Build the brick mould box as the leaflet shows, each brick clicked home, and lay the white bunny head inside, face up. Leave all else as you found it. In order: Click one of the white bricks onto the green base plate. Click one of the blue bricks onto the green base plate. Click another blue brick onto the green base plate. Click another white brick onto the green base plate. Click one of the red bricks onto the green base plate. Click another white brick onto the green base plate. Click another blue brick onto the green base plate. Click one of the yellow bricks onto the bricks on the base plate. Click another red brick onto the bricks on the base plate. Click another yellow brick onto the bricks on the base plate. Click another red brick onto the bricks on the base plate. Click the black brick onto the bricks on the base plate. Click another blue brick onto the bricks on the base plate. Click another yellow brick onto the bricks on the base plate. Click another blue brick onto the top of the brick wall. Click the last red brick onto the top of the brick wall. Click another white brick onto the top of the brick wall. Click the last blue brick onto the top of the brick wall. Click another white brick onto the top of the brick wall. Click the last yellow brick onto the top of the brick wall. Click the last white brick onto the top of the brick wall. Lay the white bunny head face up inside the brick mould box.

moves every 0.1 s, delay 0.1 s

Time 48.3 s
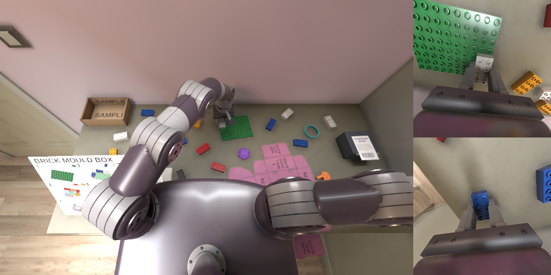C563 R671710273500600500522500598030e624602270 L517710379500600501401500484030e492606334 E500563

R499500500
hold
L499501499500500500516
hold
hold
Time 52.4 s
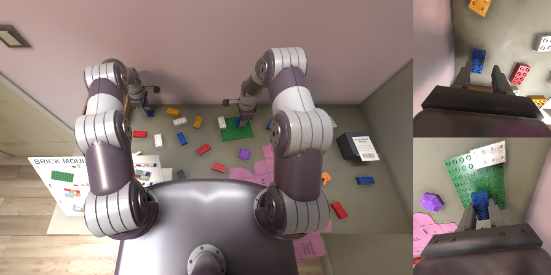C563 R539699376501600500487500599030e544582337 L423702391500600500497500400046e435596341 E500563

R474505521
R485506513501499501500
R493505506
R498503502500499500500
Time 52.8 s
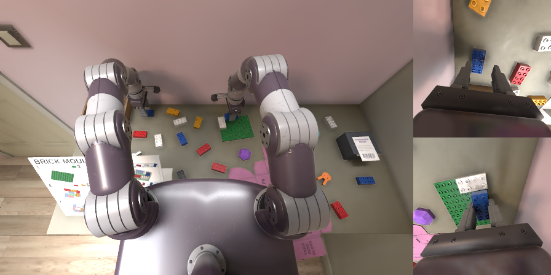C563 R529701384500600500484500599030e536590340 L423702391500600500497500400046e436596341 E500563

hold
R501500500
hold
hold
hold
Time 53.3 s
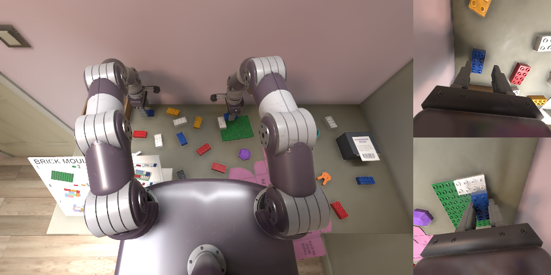C563 R529702384500600500483500599030e536591340 L423702391500600500497500400046e435596341 E500563

hold
R501499498
L501498499
hold
R501499499
L501499499
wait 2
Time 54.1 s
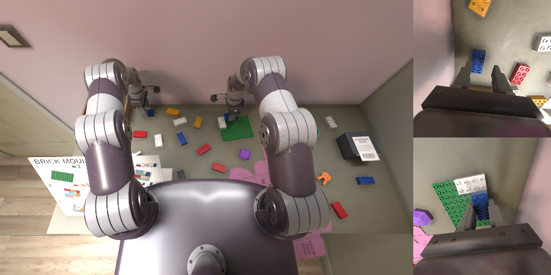C563 R529702384500600500483500599030e536591340 L424702391500600500497500400046e436596341 E500563

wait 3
R503500499
R505502500
R504506500
R502508499
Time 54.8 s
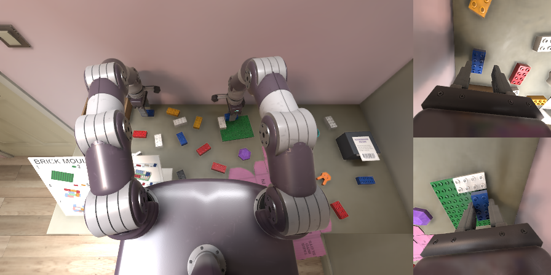C563 R530703384500600500483500599030e537591340 L424702391500600500497500400046e436596341 E500563

R500509498
R499507499
R499505499
R500503499
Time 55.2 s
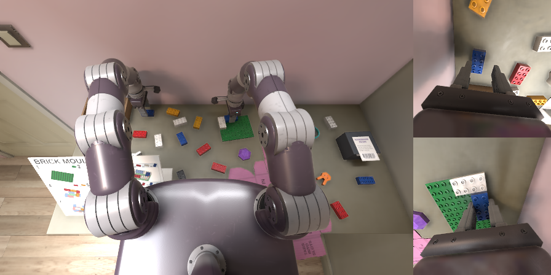C563 R530707384500600500483500599030e537594341 L424702391500600500497500400046e436596341 E500563

R501502499
R501502499
R501504499
R500507499
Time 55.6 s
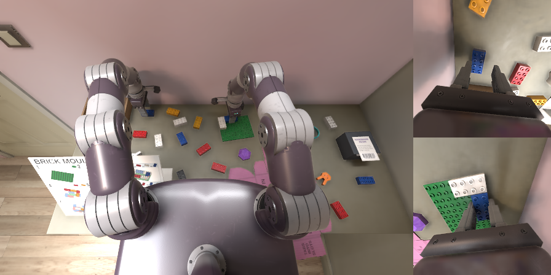C563 R530708384500600500483500599030e537596341 L424702391500600500497500400046e436596341 E500563

R500511499
R501515499
R501516499500500502500
R501513499500500503500
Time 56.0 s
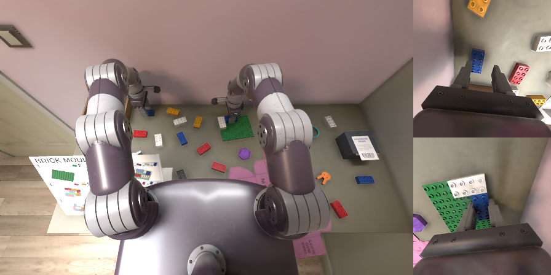C563 R530709386499600500483499599031e537597343 L424702392500600500497500400046e436597343 E500563

R501513499500500499500
R500512499500500496500
R500507499500500497500
R500502499500500499500
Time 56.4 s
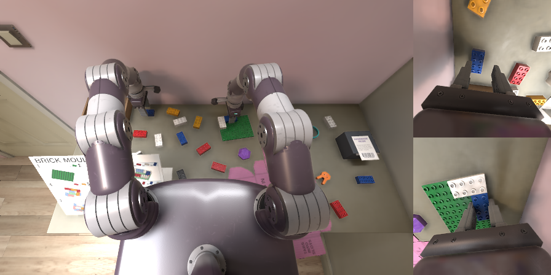C563 R530709386500600501483499599031e536597343 L423702392500600500497500400046e435597343 E500563

R501501499500500500500
hold
hold
hold
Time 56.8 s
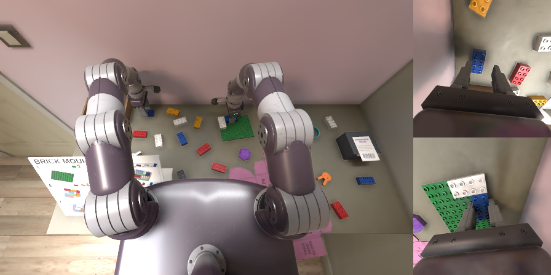C563 R530709384500600501483499599030e537596341 L424702391500600500497500400046e436596341 E500563

L500501501
L499505504500499500500
L498510505
L498513505500499500500
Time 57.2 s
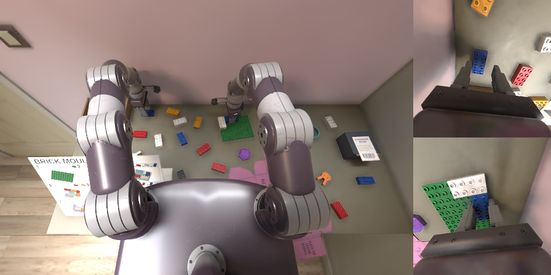C563 R530709384500600501483499599030e537596341 L423703393500600500498500400046e435598342 E500563

L499514503
L500515501
L501512499
L501507499
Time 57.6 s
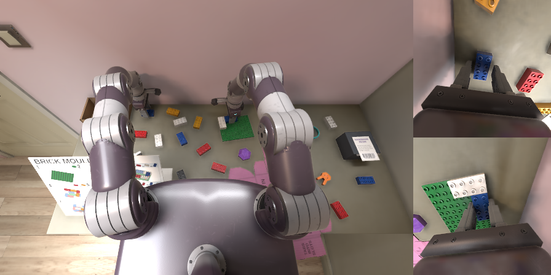C563 R530709384500600501483499599030e537596341 L423710394500600499498499400046e435606343 E500563

hold
hold
L501498499501500500460
L501499499501499500460
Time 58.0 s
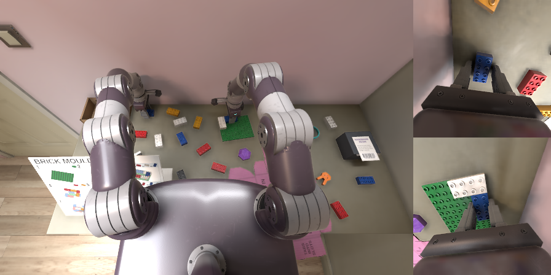C563 R530709384500600501483499599030e537596341 L423711394500600500498500400043e435608343 E500563

L500499499500499500460
L500500499500500500490
L501500499500501500490
L501500499500500500490
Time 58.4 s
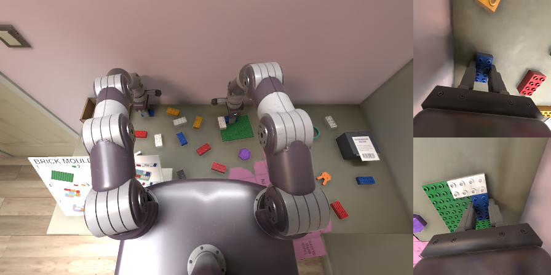C563 R530709384500600501483499599030e537596341 L422711394500600500499500400030e435608343 E500563

R500500499
hold
hold
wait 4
L500494499
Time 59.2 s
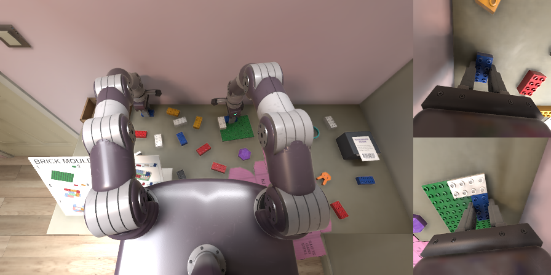C563 R530709384500600501483499599030e536596341 L423711394500600500499500400030e435608343 E500563

L500488499
L501482499
L501478499
L501480498
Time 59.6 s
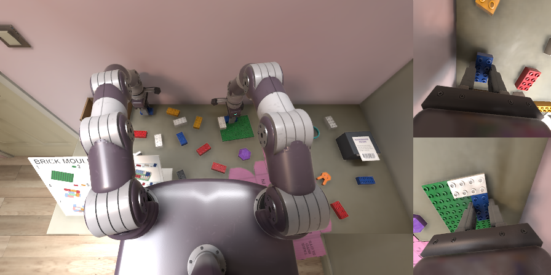C563 R530709384500600501483499599030e537596341 L423705394500600500499500400030e435601342 E500563

L501484497500501500500
L502492496
L502497495
L502499495500501501500
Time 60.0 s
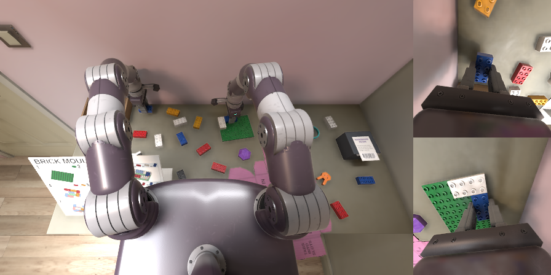C563 R530709384500600501483499599030e537596341 L423701393500600500498500400030e435597341 E500563

L502499495
L502499495
hold
hold
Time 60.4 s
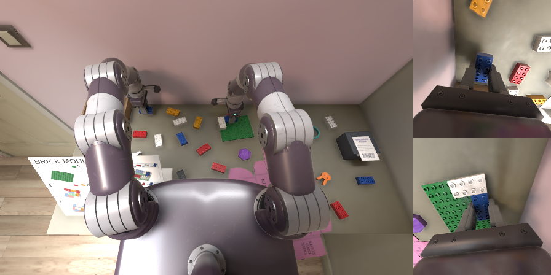C563 R530709384500600501483499599030e537596341 L424701391500600500497500400030e436596341 E500563

hold
R501501499500500500516
hold
hold
hold
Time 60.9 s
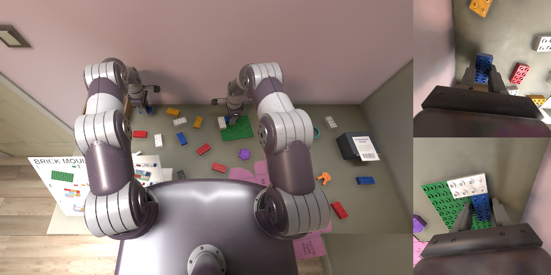C563 R530709384500600501483499599046e537597341 L423701391500600500497500400030e436595341 E500563

R500495499 L502498498
R500489499 L504497497
R501484495e500495498 L510496494e504493502
R503481488e501495494 L517496490e508488502
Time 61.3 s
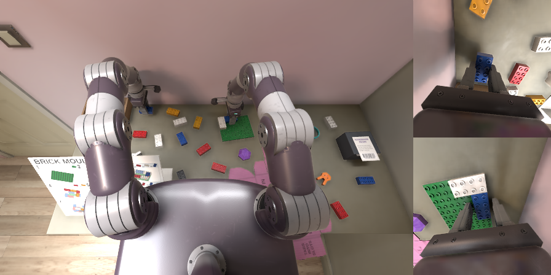C563 R530707384500600501483499599046e537594340 L425700391500600500497500400030e437593341 E500563

R505483479 L522496488
R506490469 L524496487
R506496470 L520497489499500499500
R504499479499500500500 L513498494
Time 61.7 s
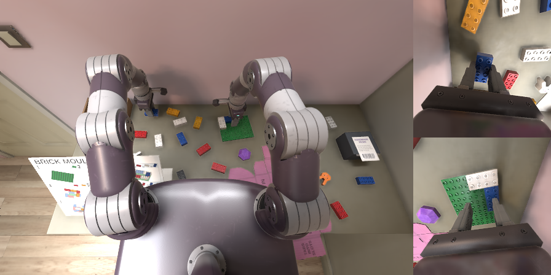C563 R532702376500600501483499599046e537587335 L433700387499600501497501400030e441589341 E500563

R502500488 L506500497
hold
hold
hold
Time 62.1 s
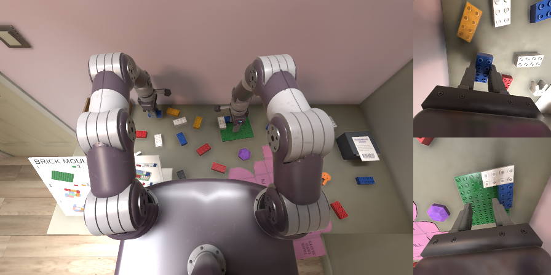C563 R533702370500600500483500599046e538584334 L436700385500600500497500400030e443588340 E500563

B501499500
B500491504
B500477510
L503498499 B500462516
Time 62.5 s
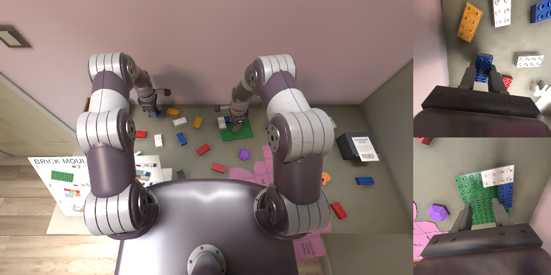C563 R533701370501600500483500599046e539584334 L437700385501600500497500400030e444588341 E500563

B500451520
B499446523
B500447523
R497499499500500500500 B500453520
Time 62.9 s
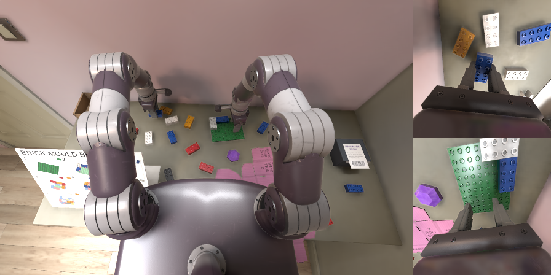C563 R533702370500600500483500599046e539584334 L436699385500600500497500400030e444588340 E500563

B500465515
B500480509
hold
hold
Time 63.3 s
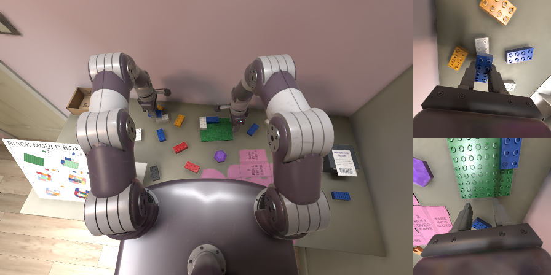C563 R531702370500600500483500599046e535584334 L435699385500600500497500400030e440588341 E500563

hold
hold
hold
hold
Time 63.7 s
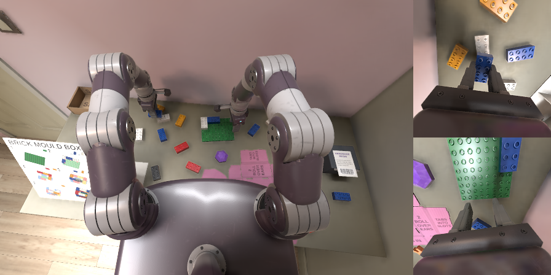C563 R533702370500600500483500599046e538584334 L436700385501600500497500400030e443588341 E500563

R501499499
hold
hold
hold
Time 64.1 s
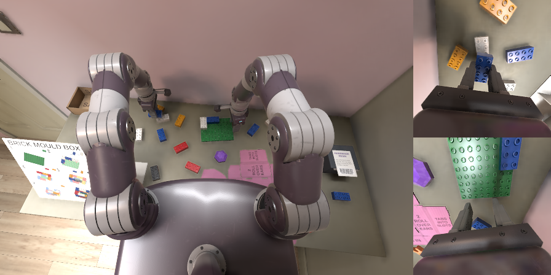C563 R533702370500600500483500599046e538584334 L436699385500600500497500400030e443588341 E500563

R504497500500499500500 L502499498500501500500
R510494502500498500500 L505498497500504500500
R524493505500496500500 L512498495501508501500
R537493508500493500500 L519498492501513501500
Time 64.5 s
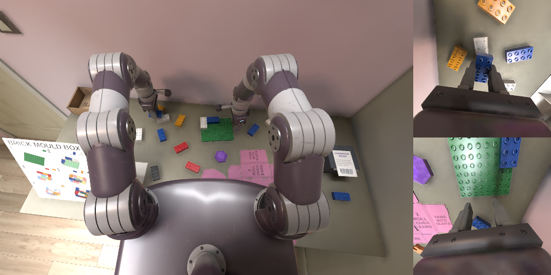C563 R536700371500600500481500598046e542583334 L438699385500600500493500400030e445587340 E500563

R547495510500491500500 L525499490500516500500
R552498512500489500500 L527499489499518500500
R554499513500489500500 L527499489500519500500
R553499513500489500500 L527499488500519499500
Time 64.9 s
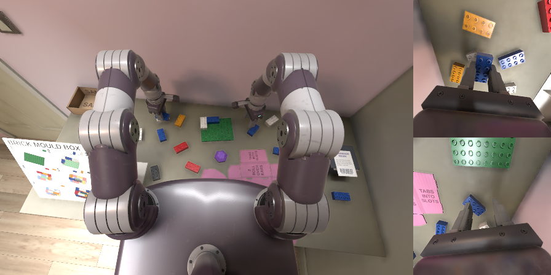C563 R554699375500600500469500595046e552584335 L447699381499600500472500404030e449585340 E500563

R552500512501489499500 L527499488500519499500
R550502511501490499500 L527499489500519500500
R539504509500493499500 L527500489499519500500
R527506506500495499500 L526499489499519500500
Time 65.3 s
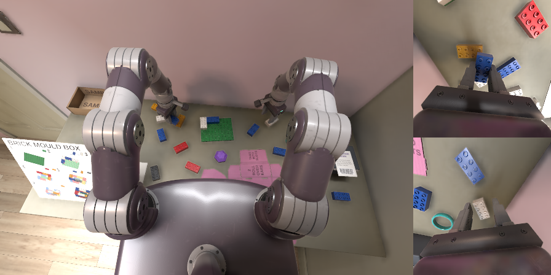C563 R578699381499600500453500588046e567591336 L460699376500600500442500418030e459582338 E500563

R514506503 L526499488500519499500
R504504500 L526499489500519499500
L526499489500519500500
R499500499 L526500488500519500500
